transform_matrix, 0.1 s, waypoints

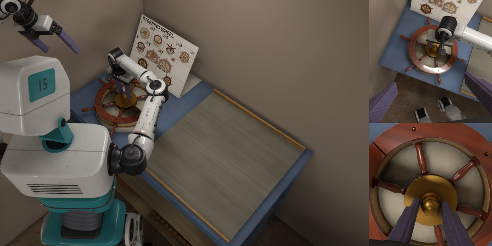R 578 -108 100, 0 0 -100, 54 84 0, 42. L 417 51 529, 27 -25 -93, -23 -95 19, 128. Base. Camera -511 -426 1311, 60 1 -80, 2 -100 0
right matrix: -0.841 0.541 0.003 0.578 0.541 0.841 -0.002 -0.108 -0.004 0.000 -1.000 0.100; gripper: 0.042
left matrix: 0.934 -0.232 0.270 0.417 -0.165 -0.955 -0.248 0.051 0.316 0.187 -0.930 0.529; gripper: 0.128
base: 0.000 0.000 0.000

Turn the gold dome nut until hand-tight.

right matrix: -0.849 0.529 0.002 0.578 0.529 0.849 -0.003 -0.108 -0.003 -0.001 -1.000 0.100
left matrix: 0.936 -0.230 0.266 0.417 -0.166 -0.956 -0.243 0.050 0.310 0.184 -0.933 0.529
